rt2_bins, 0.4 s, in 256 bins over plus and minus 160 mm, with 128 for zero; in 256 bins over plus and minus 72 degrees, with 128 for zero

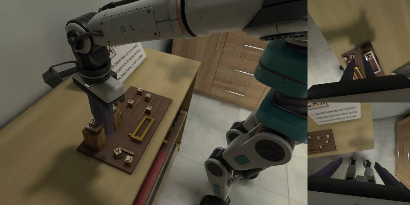R 365 72 296, 0 0 -100, 0 -100 0, 128. L 347 606 124, 1 0 -100, 100 -3 1, 30. Base. Camera 34 807 545, 44 -59 -68, -76 -64 5

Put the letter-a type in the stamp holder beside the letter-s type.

0 128 128 128 128 128 128 0 104 126 83 129 128 108 195 128 128 128
